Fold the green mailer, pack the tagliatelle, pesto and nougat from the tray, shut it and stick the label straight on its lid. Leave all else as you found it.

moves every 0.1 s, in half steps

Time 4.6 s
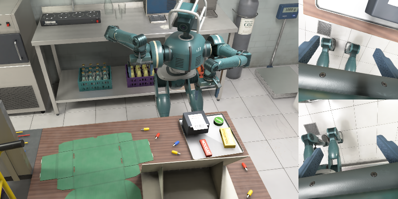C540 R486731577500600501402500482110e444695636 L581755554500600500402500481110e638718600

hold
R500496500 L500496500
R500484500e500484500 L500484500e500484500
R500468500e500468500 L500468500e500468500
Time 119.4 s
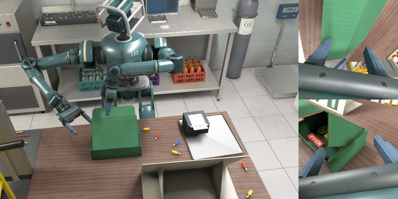C540 R418755494575540447447487416100e331719581 L446732501479592468519472406065e531686536

R511508479524452550500
R513510477525452551500
R513512477524452553500
R513516477522452551500
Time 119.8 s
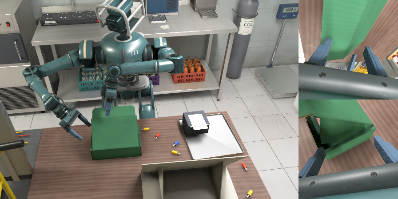C540 R420757489569569477479488403100e340719561 L446732501479592468519472406065e531686536

R518528481520458545500
R522542486516468536500
R519548492509482521500
R513542497505492509500
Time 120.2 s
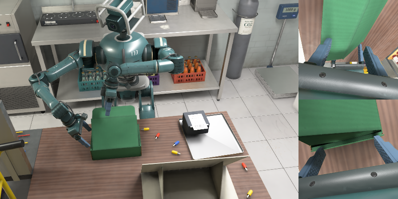C540 R424763486548587503509499400100e354718544 L446732501479592468519472406065e531686536

R508530501
hold
L499502498
hold
hold
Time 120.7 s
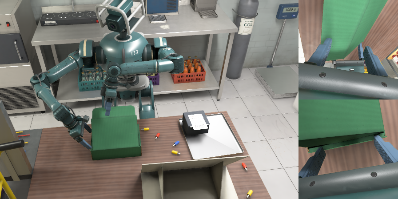C540 R425766485547588505511501401100e355719543 L446732501479592468519472406065e531686536

L499512496500502500500
L501528492
L503540485500502500500
L506542478
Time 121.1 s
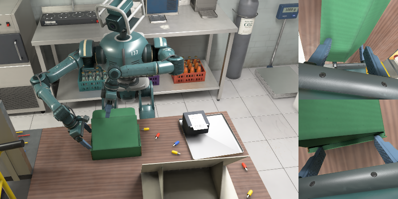C540 R425766485547588505510501401100e355719543 L446736501478592469517472405066e531688535

L505540473
L507538469
L507536469
L506536472
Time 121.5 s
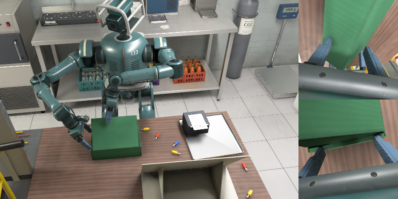C540 R425766485547588505510501401100e355719543 L447743497478593469517473405065e531692534

L505538481
L505540486
L503542490504502499500
L502546493513504500500
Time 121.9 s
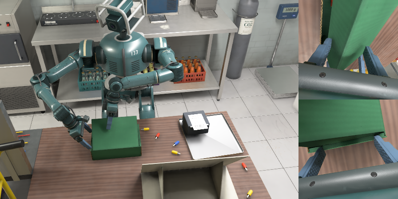C540 R425766485547588505510501401100e355719543 L447749495478593470517473405065e531696533

L502546496511502501500
L503546500500500500500
L504534502494498499500
hold
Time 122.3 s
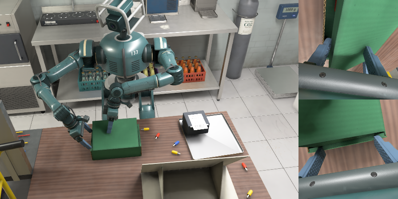C540 R425766485547588505510501401100e355719543 L446757496476593473515477404066e531700532

hold
L503512495
L503512495504498499518
L499516506512500499500
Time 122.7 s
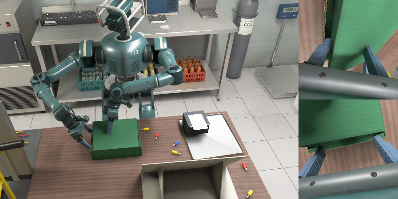C540 R425766485547588505510501401100e355719543 L446758496477593472516475404067e531700532

L495520519521504501500
L496522524524506501500
L494526522525506503495
L495508527520506502500
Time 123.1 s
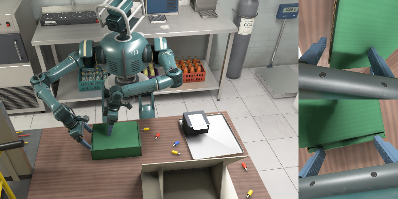C540 R425766485547588505511501401100e355719543 L446761500476596486513489401082e530704532

L497482532517504502495
L498476540511502501495
L498490542511502501495
L497514532508502501495e503500500
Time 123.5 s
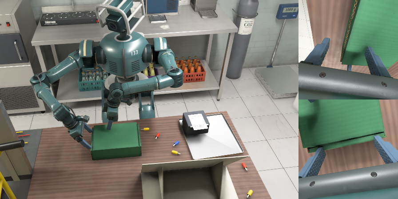C540 R425766485547588505511501401100e355719543 L445759508474597496511498401072e531704532

L498532514504502499495
L500538500500500500495
L500538497500500500495
L502526499501500502495
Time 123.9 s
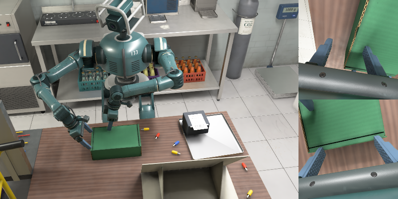C540 R425766485547588505511501401100e355719543 L445764510474596497511499401062e531705532

L500516500502500499495
L500516503503500498496
hold
L499514506506502501511
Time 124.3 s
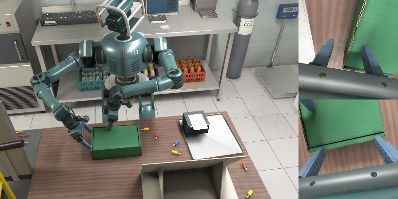C540 R425766485547588505511501401100e355719543 L445765509474596495511497401056e531705532

R503498500 L499496506
R503476500498502501460 L501468502506500501500
R513446490498502501460 L513434495507490499500
R523424477498500504460 L532414498512480499500
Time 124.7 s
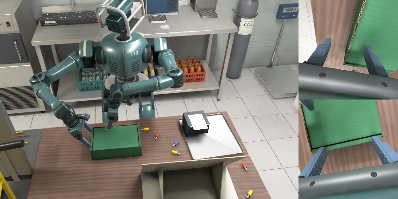C540 R425763485546589505510501400093e356717543 L445761509474597497511500401067e532702532

R534432468499500506460 L559430497520462497500
R536454464499500508460 L582462494529444495500
R523478474499500506460 L593486496533434494500
R511490489498500501460 L593492496533432494500
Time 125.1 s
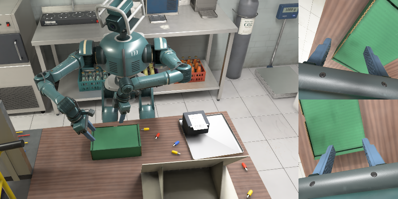C540 R432750478542591505510500401052e365711536 L461748509476597506547517413067e543698536

R502500499500502500460 L593496496533432494500
R500500500500500500460 L592496494533432494500
R500502500500500500467 L593498496533432494500
L593498496532432493500e555496531
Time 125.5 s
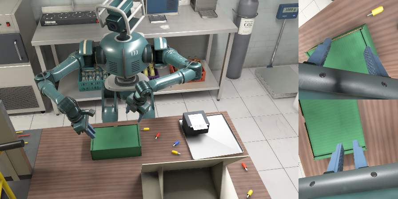C540 R433750478542591504510500400015e365711536 L481747508473595517582532452067e556699541

Re498494501 L595498494530432489500
L596498493527432486500
L599500493528432483500
L602502494526432482500
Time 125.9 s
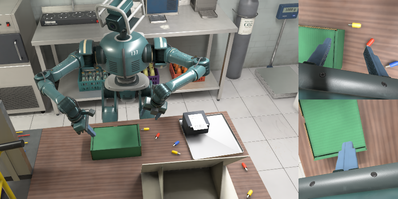C540 R433750478542591504510500400000e365710536 L498747507471593523595530498067e567698549

L602502494524432479500
L600502495521432476500
L598504495522432473500
L598506495522434470500
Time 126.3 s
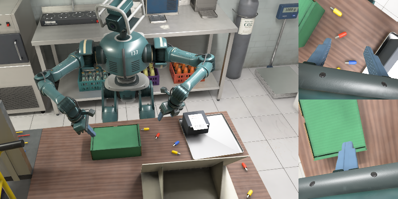C540 R433750478542591504510500400000e365710536 L520747506473593525587512548067e575697556

L595506494521434468500
L592506494518436465500
L590506495520436464500
L590508495520436464500e496486501
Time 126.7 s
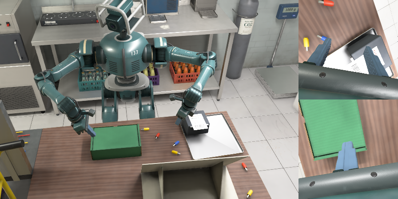C540 R433750478542591504510500400000e365710536 L542748505483594529549482585067e577695559

L592508494520436464500
L593506493520438464500
R500498500 L586506493518444468500
L573508496515454473500
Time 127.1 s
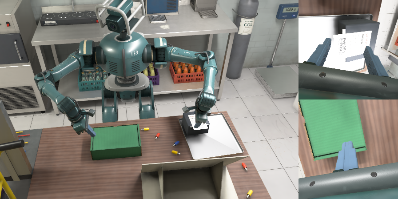C540 R433750478542591504510500400000e365710536 L561750503491592538501462593067e575694557

L547504499509472483500
L519502498504490492500
hold
hold
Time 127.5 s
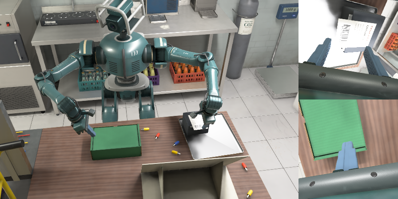C540 R433750478542591504510500400000e365710536 L567750503494591541486459590067e574695556

L498530507500500500500
L495560514500498500500
L495576517
L495570517498498501500
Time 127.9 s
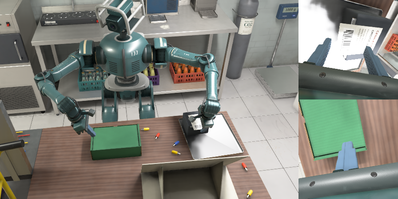C540 R433750478542591504510500400000e365710536 L566760505494591541485459590067e576699557

L495542519
L495512519
L496490518
L497482515
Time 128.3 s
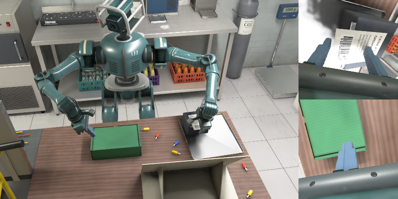C540 R432750478542591504510500400000e365710536 L565765509493591540485459590067e579700560

L498472514
L499466511502500499460
L499476506502500499460
L501492494500500500460
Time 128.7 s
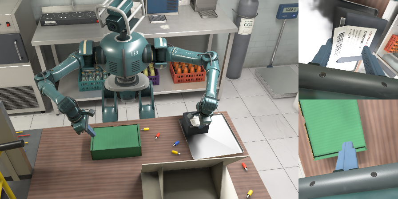C540 R432750478542591504510500400000e365710536 L565760511493591540484460590053e580698562

L502500486500500500460
L502500486500500500465
L502500486
L501500489
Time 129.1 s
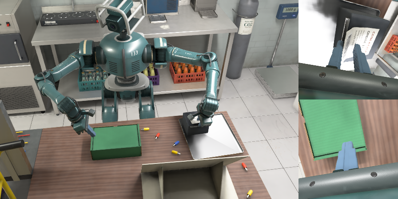C540 R432750478542591504510500400000e365710536 L565759509493592540484460590021e579698560

hold
L500500497
L502500499500500500491
hold
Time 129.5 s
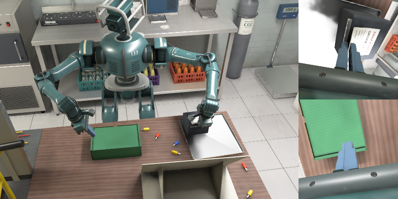C540 R432750478542591504510500400000e365710536 L565759508493591540484460590000e578698559

hold
hold
hold
hold
L498476507
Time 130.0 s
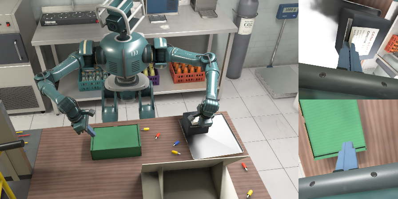C540 R432750478542591504510500400000e365710536 L566759508493591540484460590000e578698559

L497448515
L496422524e510464525
L496408524
L498408520
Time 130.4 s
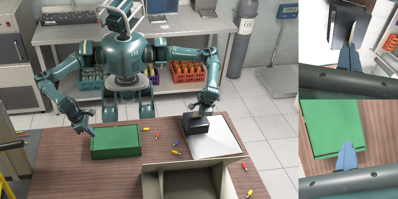C540 R432750478542591504510500400000e365710536 L565745511493592540484460590000e580692564

L498420517
L499452511
L500482503
hold
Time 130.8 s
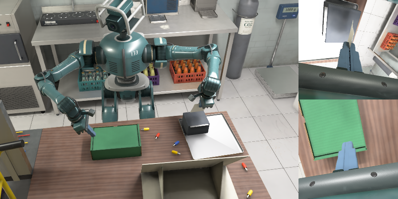C540 R432750478542591504510500400000e365710536 L564734514493592540484460590000e580688566

hold
hold
hold
L479500496489516506500
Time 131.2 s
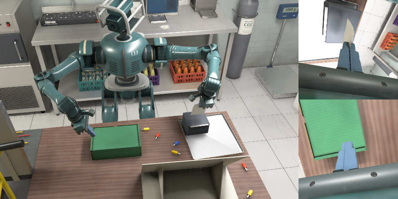C540 R433750478542591504510500400000e365710536 L564734514493592540485460590000e580688566

L457498493477532510500
L439496490464546516500
L429496487456554519500
L426496487453560521500
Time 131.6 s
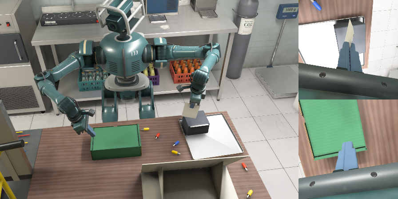C540 R432750478542591504510500400000e365710536 L553733511493598520516482597000e583689570

L428496486453562521500
L430496486453562521500e519514528
L432498487453562521500e518516526
L429496487455562520500e517516525
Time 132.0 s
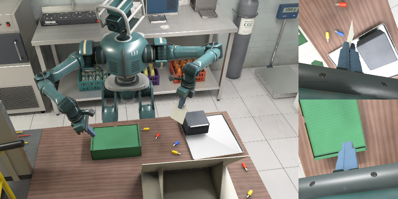C540 R432750478542591504510500400000e365710536 L538733509481598491558518580000e587692576

L429498487455562517500
L425498485456564512500
L419500485457566506500
L414500484458566498500
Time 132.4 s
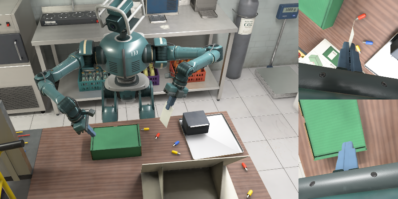C540 R433750478542591504510500400000e365710536 L520732505463589473585544529000e588695577

L411502484459566489500
L408504483461564480500
L408506483461562472500e457474442
L411506484462558464500e446464438
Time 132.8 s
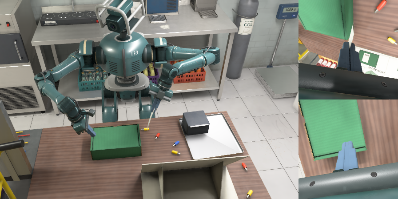C540 R433750478542591504510500400000e365710536 L503733502462586466593533482000e582693567

L416506484463552456500e434458435
L420508486463546450500e421454435
L425510485462544446500
L429510484463540443500
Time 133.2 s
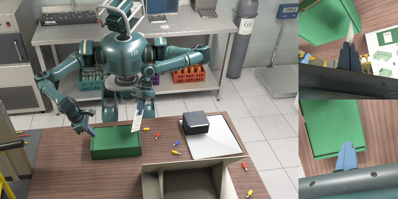C540 R432750478542591504510500400000e365710536 L486734499479586453584491446000e566683554

L432510487463536440500
L433508486463536440500
L432508487463536440500e377460469
L430510486463536440500e372466479
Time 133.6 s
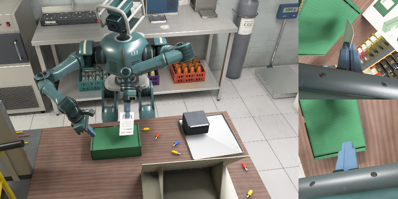C540 R433750478542591504510500400000e365710536 L470737495502573432548439436000e542674545

L426512487464536442500e369478486
L429522487468532446500e376494488
L439536490473526455500
L463550496483516472500
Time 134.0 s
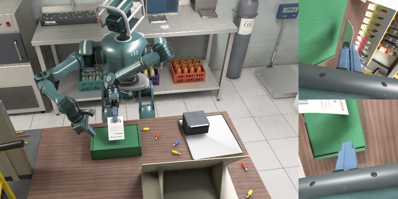C540 R432750478542591504510500400000e365710536 L456742493509554416508416447000e517672542

L487558503
L499552511
R504502499 L500544516
R524506501 L499538518
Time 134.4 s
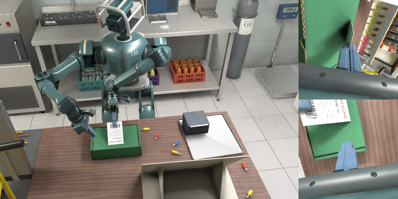C540 R433750478542591504510500400000e365710536 L455753495509553416506415447000e510678539

R549512505 L498536517
R579518507 L500534513
R593524508 L499528508
R590540508500498500500 L500516503
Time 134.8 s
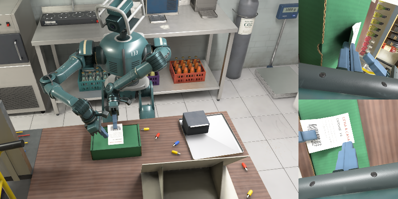C540 R450755480542591504510500401000e373712532 L455759498509553416506415447000e508682538

R572556507
R541556506 L500500500
R515544503
R501524502
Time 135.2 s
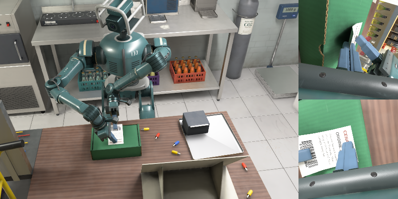C540 R457764481542591505511500401000e379716529 L455759498509553416506415447000e507683538

hold
L500500500500502500500
hold
hold
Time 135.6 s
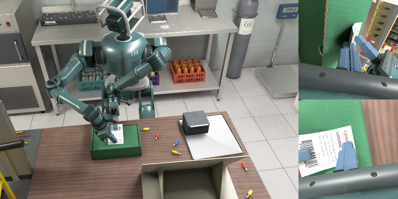C540 R457764481542590504511500401000e378717530 L455759498509553416506415447000e508683538

L498500501500500500514
hold
hold
hold
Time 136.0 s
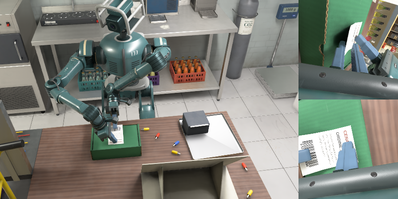C540 R457764481542590504511500401000e378717530 L455759498509553416506415447014e508683538

L501498502
L502488519
L507476535
L540470535e530464512
